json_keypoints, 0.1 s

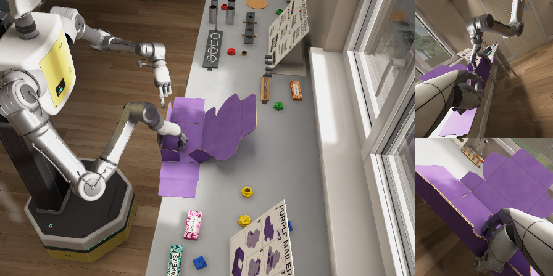R 535 -36 802, -9 -2 -100, 96 25 -9, 60, tips 12 12 134, 25 88 135, 6 89 135, -11 84 131. L 454 227 803, 14 -31 -94, -39 85 -34, 0, tips 27 -86 102, 31 -119 131, 5 -43 74, -10 -40 64. Base. Camera 784 -1111 2056, -6 67 -74, 99 11 2
{"right": {"points": [545.8, -33.8, 921.1, 496.2, -46.6, 805.3, 573.7, -26.2, 797.9], "thumb": [12.2, 11.6, 133.6], "index": [24.9, 88.0, 134.9], "middle": [6.4, 88.5, 134.8], "ring": [-11.1, 84.2, 131.5]}, "left": {"points": [437.4, 264.6, 915.7, 450.5, 235.8, 799.5, 458.4, 218.7, 806.4], "thumb": [27.3, -85.7, 101.9], "index": [31.4, -118.8, 130.6], "middle": [5.3, -42.7, 74.0], "ring": [-10.3, -40.3, 63.9]}, "base": [0.0, 0.0, 0.000]}

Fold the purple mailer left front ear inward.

{"right": {"points": [546.1, -33.7, 915.4, 494.3, -47.2, 800.7, 571.9, -26.8, 791.7], "thumb": [12.2, 12.1, 133.6], "index": [24.9, 89.3, 134.7], "middle": [6.5, 89.0, 135.4], "ring": [-11.1, 84.3, 131.4]}, "left": {"points": [471.5, 264.0, 914.7, 483.4, 234.6, 798.5, 490.7, 217.3, 805.4], "thumb": [27.3, -85.2, 102.3], "index": [31.5, -118.8, 130.6], "middle": [6.3, -42.7, 71.3], "ring": [-10.3, -40.3, 63.8]}, "base": [-0.1, -0.1, 0.000]}
